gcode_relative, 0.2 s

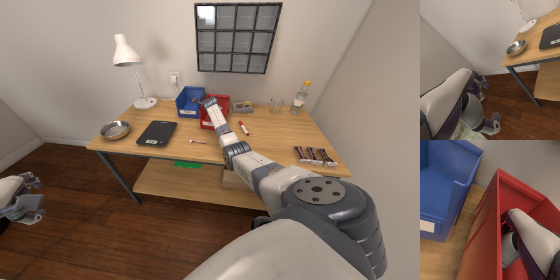R 739 -552 748, 24 -6 -97, 49 -85 18, 7, tips 17 31 106, 18 62 108, 6 45 62, -10 43 56, -22 42 51. L 515 190 908, 34 -2 -94, -94 6 -34, 39, tips 15 -10 115, 15 -84 117, 6 -43 74, -10 -40 66, -21 -39 60. Head -38 42. Camera 116 -51 1262, 59 -46 -67, -62 -79 0

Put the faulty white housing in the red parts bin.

T1 G91 G1 X0.0 Y0.0 Z0.0 A0.0 B0.0 C0.0 S5.1
T1 M100 (thumb) 0.8 -4.8 2.6
T1 M100 (index) -1.3 4.2 2.6
T2 G91 G1 X0.0 Y0.0 Z0.0 A0.0 B0.0 C0.0 S38.9
